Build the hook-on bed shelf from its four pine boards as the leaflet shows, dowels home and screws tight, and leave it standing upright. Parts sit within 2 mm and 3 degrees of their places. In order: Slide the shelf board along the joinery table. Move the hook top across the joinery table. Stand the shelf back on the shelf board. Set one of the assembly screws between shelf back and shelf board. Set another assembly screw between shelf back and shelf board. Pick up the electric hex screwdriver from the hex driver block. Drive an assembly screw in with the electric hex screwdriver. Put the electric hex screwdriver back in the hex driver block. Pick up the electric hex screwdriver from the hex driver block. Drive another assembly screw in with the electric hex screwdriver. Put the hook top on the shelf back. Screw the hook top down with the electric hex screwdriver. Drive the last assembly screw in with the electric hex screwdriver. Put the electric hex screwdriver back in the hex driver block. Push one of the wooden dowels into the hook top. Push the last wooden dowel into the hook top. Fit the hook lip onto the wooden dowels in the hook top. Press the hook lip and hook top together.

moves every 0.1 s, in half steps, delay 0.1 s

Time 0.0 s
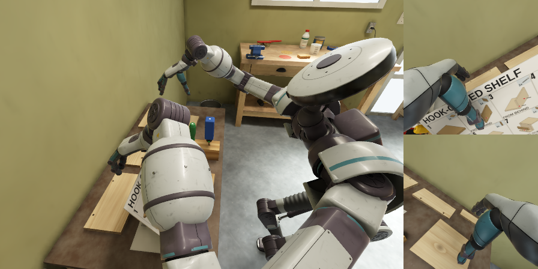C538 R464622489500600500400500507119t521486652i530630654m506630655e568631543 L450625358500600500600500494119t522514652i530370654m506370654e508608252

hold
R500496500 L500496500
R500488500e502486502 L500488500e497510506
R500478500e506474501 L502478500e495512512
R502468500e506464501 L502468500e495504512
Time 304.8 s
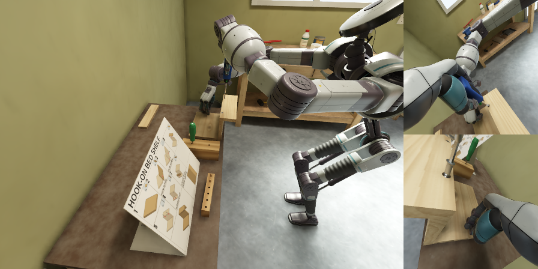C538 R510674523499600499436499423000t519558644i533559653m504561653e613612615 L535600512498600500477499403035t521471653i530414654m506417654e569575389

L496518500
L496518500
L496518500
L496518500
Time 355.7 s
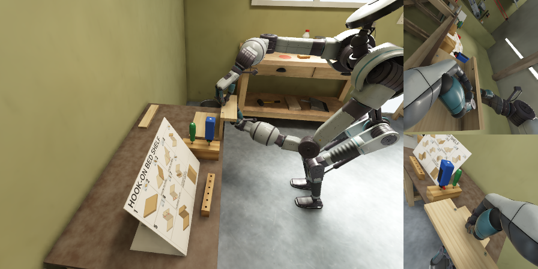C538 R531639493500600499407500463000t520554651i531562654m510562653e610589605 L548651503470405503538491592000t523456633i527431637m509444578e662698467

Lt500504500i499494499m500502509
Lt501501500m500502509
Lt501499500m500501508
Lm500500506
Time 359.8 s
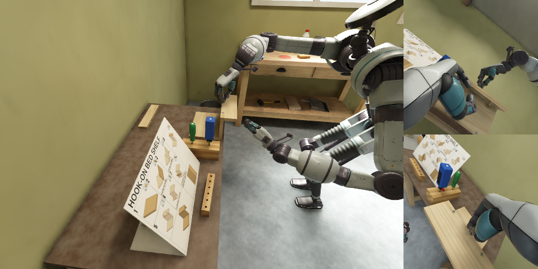C538 R531635493501600500407500463000t516556649i525564654m503563653e610587605 L564656472447492585563563545009t524462633i526421635m509446593e704675381

Rt506515492i505487494m502495497 L493494448461498489500
Rt505508496i506491497m502497499 L493494446461496489500
Rt504501498i506496499m501500500 L491496445463496489500
Rt501494502i501502502m500502502 L491496445465496489500
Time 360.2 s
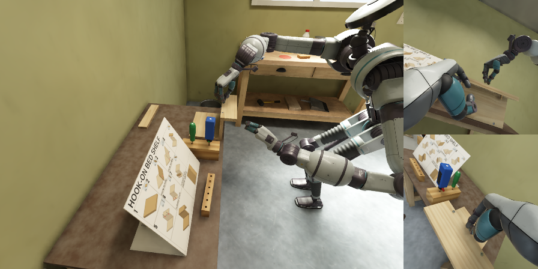C538 R531635493501600500407500463000t518557648i532563653m503563653e610587605 L562656461446520582568568528009t524462633i526421635m509446593e706662369

Rt500491502i500505502m500503501 L489494443463496489500
Rm500502501 L487496441463496487500
Rt501504499i499497498m501498499 L483494439463496487500
Rt504524491i498483492m502492496 L476494436463496487500
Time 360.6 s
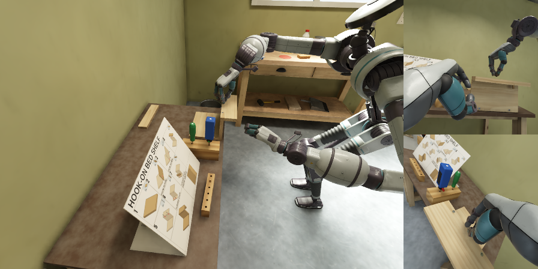C538 R531635493501600500407500463000t519549650i533567655m504566655e610587605 L560656448447545572573567512009t524462633i526421635m509446593e707648359

Rt507539481i497473486m502486492 L472494430463494485500
Rt500486503i499504502m500503501 L465496425463494485500
Rt500484505i499507503 L461496423465494485500
Rt501486505i502506503 L457494420465494485500e457392472
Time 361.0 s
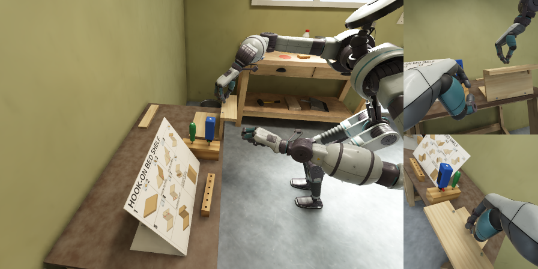C538 R531635493501600500407500463000t518556647i531563654m503563653e610587605 L553656431451570552580560495009t524462633i526421635m509446593e701623349

Rt501492503 L452494416464494483500e450388478
Ri499500500m501500500 L446494416464494483500
Rt501500500i499498499 L442496417464494481500
L436494417464492481500
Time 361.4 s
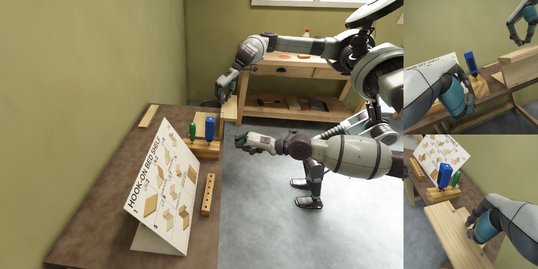C538 R531635493501600500407500463002t519544652i531567656m505566655e610587605 L543656412459586531587547485009t524462633i526421635m509446593e689599346

Rt501501501i500499500m500499500 L433492420464492481500
Rt501501501i499499500 L427494424466492479500e400370531
Rt501501501m500499500e500494500 L419492429466492479500e392376546
Rt501503500i499499499 L412494434466490477500e383392561
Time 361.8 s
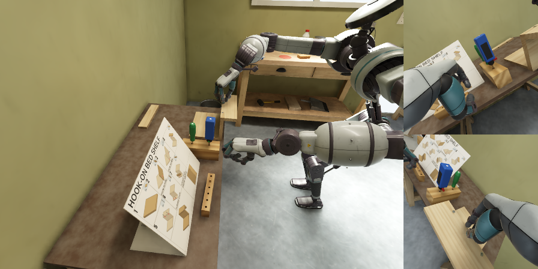C538 R531635493501600500407500463001t520545653i531566656m505565655e610587605 L531655397470595510593532480009t524462633i526421635m509446593e674579349

Rt501504500 L408494438468490477500
Rt501504501i500499500 L413506445472490478500
Rt501504501i500499500 L424518453474492482500
Rt501505498i500495498m501498499 L453536470483494489500
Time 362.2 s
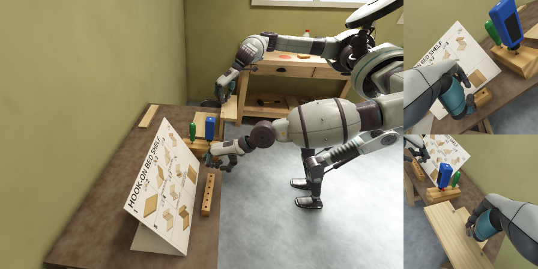C538 R531635493501600500407500463000t521548653i530565655m505565655e610586605 L511656382488598486598510482009t524462633i526421635m509446593e644559367

Rt502515494i499489495m501495497 L481544486492498497500
Rt502519493i499487495m501494497 L497538490
Rt503522492i499486494m500494497 L502524496
Rt502513495i500491496m500497499
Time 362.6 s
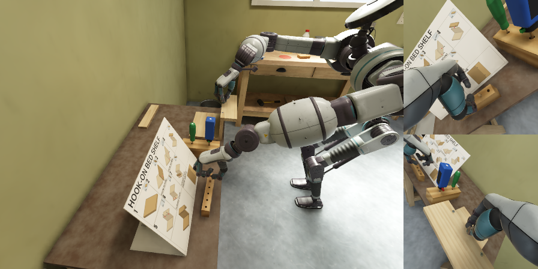C538 R531635493501600500407501463000t520552652i530564654m506562653e610586605 L507663379492598481598505483009t524462633i526421635m509446593e638560371

Rt501505498i500496498m500499500 L500504500
Rt500499500i499500500m500502501
Ri499500500
Rt500500499m500501500
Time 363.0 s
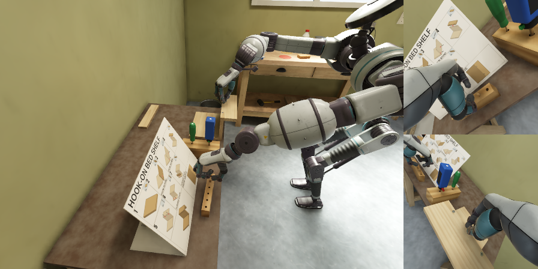C538 R531635493501600500407500463000t520551653i530565655m506563654e610586605 L507664379491598480598505483009t524462633i526421635m509446593e638560371

hold
L502498500
R500500498 L504498500
L504498500
Rt501502500i500498500
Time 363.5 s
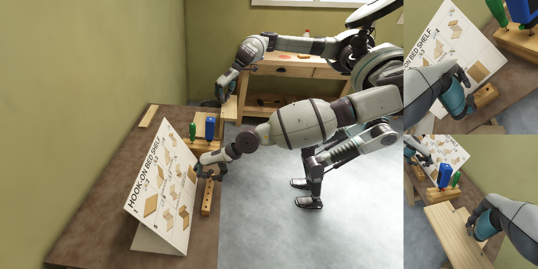C538 R531635493501600500407500463000t520550652i530565655m506563654e610586605 L507664379491598480598506483009t524462633i526421635m509446593e638560371

hold
Ri500498499
hold
L500502502
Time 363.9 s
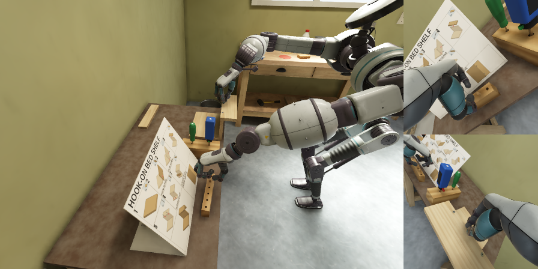C538 R531635493501600500407500463000t520550652i530564655m506563654e610586605 L507664379491598480598506483009t524462633i526421635m509446593e638560371

L502504504
L505510508
L505514512
L505518510500500498500
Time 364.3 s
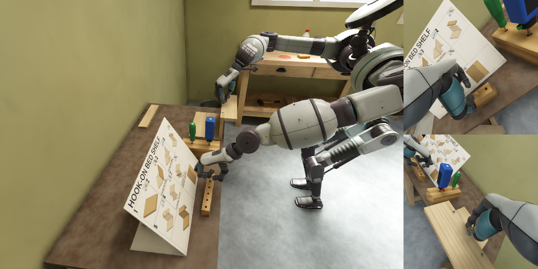C538 R531635493501600500407500463000t520550652i530564654m506563654e610586605 L508665380491598480598506483009t524462633i526421635m509446593e638560371

L505520506
L502518502
Rt501502500 L500514500
L500508500
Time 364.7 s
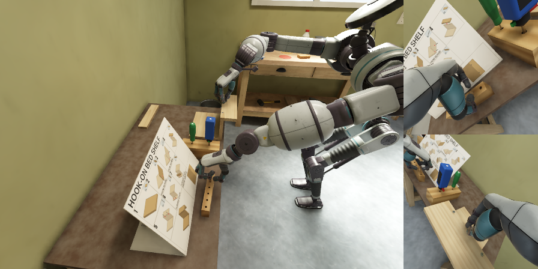C538 R531635493501600500407500463000t520550652i530564654m506563654e610586605 L509669381492598480598505483009t524462633i526421635m509446593e637560372

hold
hold
hold
Lt500495500i500504500
Lt500494500i500505500
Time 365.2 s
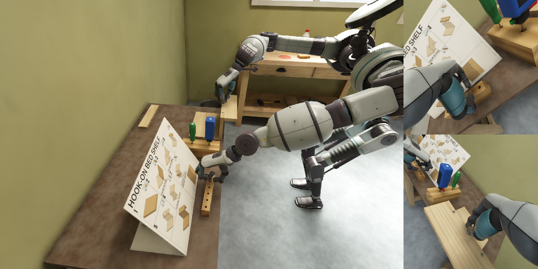C538 R531635493501600500407500463000t520550653i530565655m506563654e610586605 L509670381492598480598505483008t524462633i526421635m509446593e637561372

Rt501503499i499497499 Li500505500
Lt500497500i501505500
Lt500498500i501505500
Rt501502499i500498499 Lt500498500i501505500
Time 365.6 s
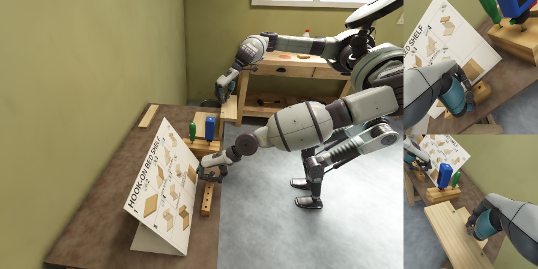C538 R531635493501600500407500463000t520551652i530565655m506563654e610586605 L509670381492598480598505483000t524456633i527427636m509446593e637561372

Lt500497500i500505500
Lt500496500i500505500
Rt501502500 Lt500496500
Ri500498500 Lt501496497i501505497m500500499
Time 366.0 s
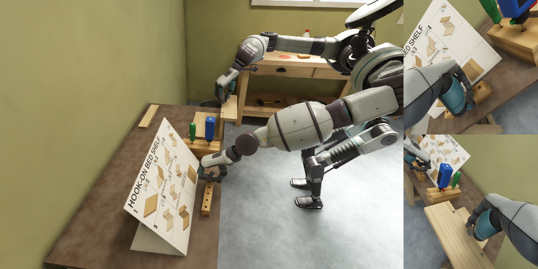C538 R531635493501600500407500463000t520551652i530565654m506563654e610586605 L509670381492598480598505483000t524454634i527432637m509446593e637561372

Lt502486492i503514491m500500497
Lt504477485i505522483m500501496
Lt503479488i504520486m500500496
Lt502482490i503518488m500500496
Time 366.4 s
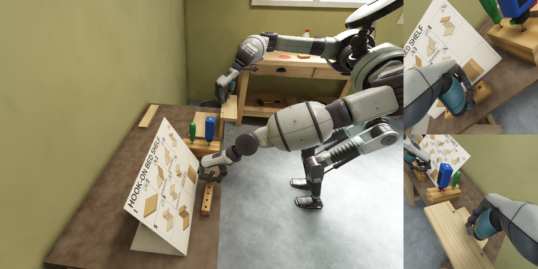C538 R531635493501600500407500463000t520551653i530565655m506563654e610586605 L509670381492598480598505483000t524454633i528432636m509447590e637561372

Lt502486492i503515491m500500496
L500502500t502487493i502514492m500500496
Lm500500496
Lm500500496
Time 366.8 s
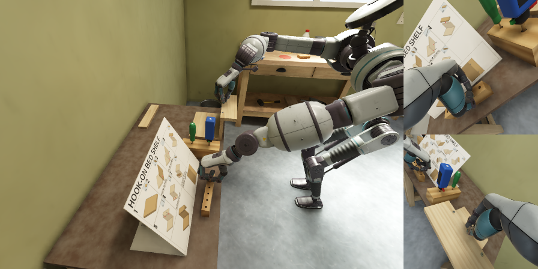C538 R531635493501600500407500463000t520551653i530565655m506563654e610586605 L509670381492598480598505483000t524454633i529433636m509446584e637561372

Lt502486493i501514491m500500496
Lt502483491i501517489m500499497
Ri500497499 L500500500t503480489i502519487m500499498
L500498500t504478487i504521485m500498498
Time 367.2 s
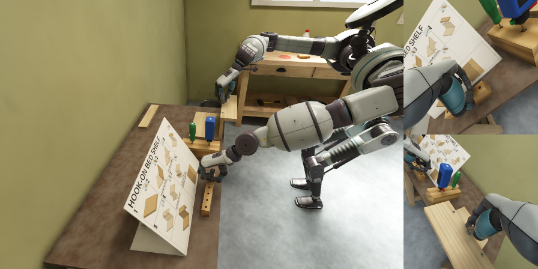C538 R531635493501600500407500463000t520551653i530565655m506563654e610586605 L509670381492598480598505483000t524454634i528433636m509446580e637561372

L500496500
Ri499497499 L500490500t503482489i504518487m500499498
L500484500t503486492i503515490m500499498
L500478500t503487493i503513491m500500499
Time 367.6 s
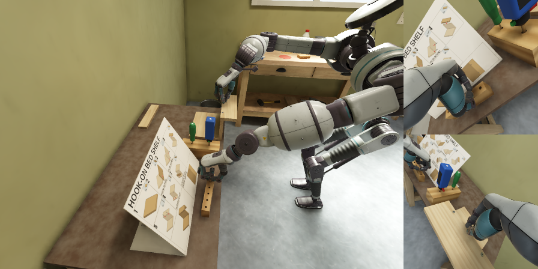C538 R531635493501600500407500463000t520550653i530564655m506563654e610586605 L509668381492598480598505483000t524454634i528432637m509444578e637560371

Ri500498499 L500476500
L500478500
L500480500
L500486500
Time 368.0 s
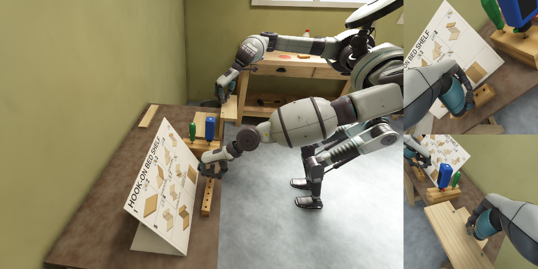C538 R531635493501600500407500463000t520550653i530565655m506563654e610586605 L509663381492598480598505483000t524454634i528432637m509444577e639559371

L500492500
Rt501502499
hold
hold
R500506500 L500488500
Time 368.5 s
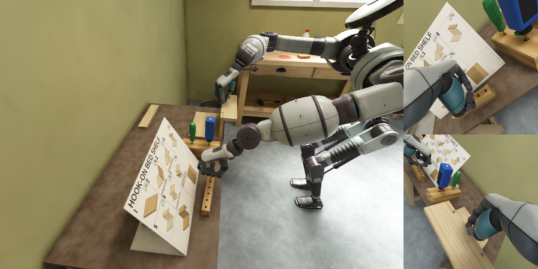C538 R531635493501600500407500463000t520550652i530565655m506563654e610586605 L509662381492598480598505483000t524454634i528432637m509444577e639558370

R498508500500498500500 L502474500
R498508500 L508452501502498504500
L518438500505496508500
L542450500511492513500
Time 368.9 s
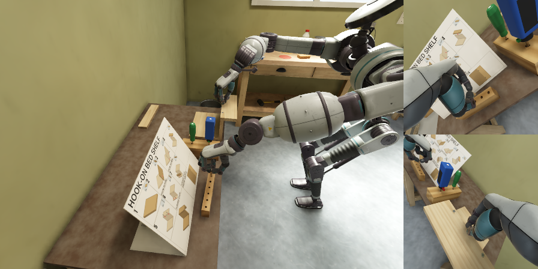C538 R531636493501600500407501462000t520550652i530565655m506563654e610587605 L510655381490598481598507484000t524454634i528432637m509444577e642557369

L562474502518488520500t502486492i503515490m500500501
R502498498 L574496501522484526500t503483490i504517488
L570504500524484526500t503480489i504519487e618596427
L558508499520488522500t504478487i505522484e598594447
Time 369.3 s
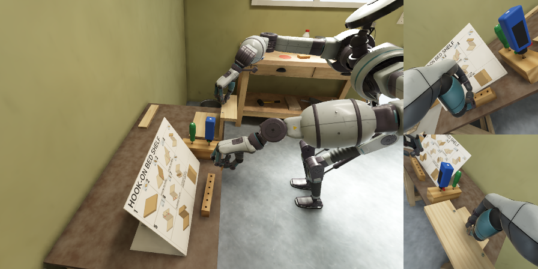C538 R531636493501600499407500462000t520550652i530565655m506563654e610587605 L522649382476597492597524495000t524454634i527432636m509444578e662563356

L542506502516492519500t504476485i505524482
L536506499516492517500t505473483i506526480
L534508495515492515500e575654483
L532508495515494515500e568662498
